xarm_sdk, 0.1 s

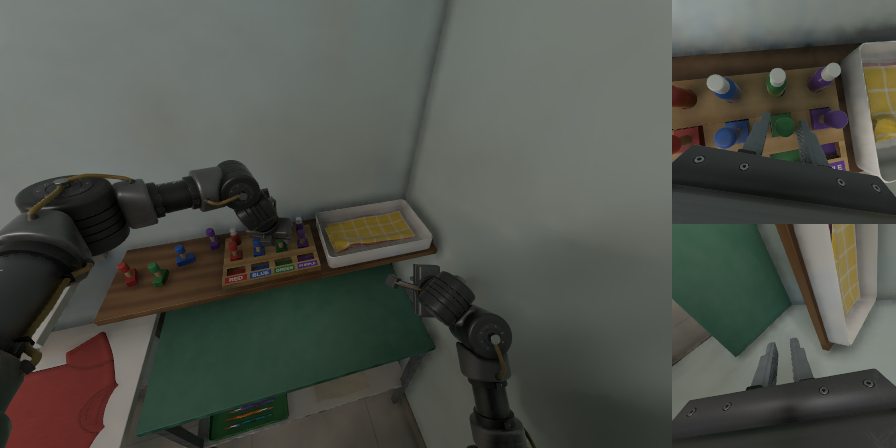R 534 -205 1084, 67 -4 -74, 74 -3 67, 18. L 677 169 1107, 45 -5 -89, -9 -100 1, 38. Base. Head 0 41. Camera 134 0 1647, 75 0 -66, 0 -100 0
right.set_servo_cartesian([533.7, -205.2, 1084.4, 138.1, 0.2, 87.2])
right.set_gripper_position(143)
left.set_servo_cartesian([677.3, 168.6, 1106.9, 179.2, -27.1, -4.9])
left.set_gripper_position(291)
base.move(0.0, 0.0, 0.0)
head.move(0.1, 41.4)

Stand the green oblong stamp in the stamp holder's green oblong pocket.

left.set_servo_cartesian([677.3, 168.7, 1108.4, 179.2, -27.1, -4.9])
